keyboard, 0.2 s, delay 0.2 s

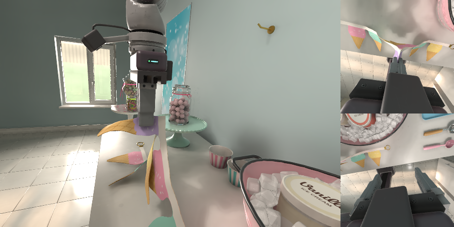R 94 -14 -86, 0 100 0, 35 0 -94, 94. L -43 90 297, 1 100 0, 35 0 -94, 3. Camera 314, 2 25 97, 100 -7 0

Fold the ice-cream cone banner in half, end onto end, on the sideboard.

L> d2 r38 s13
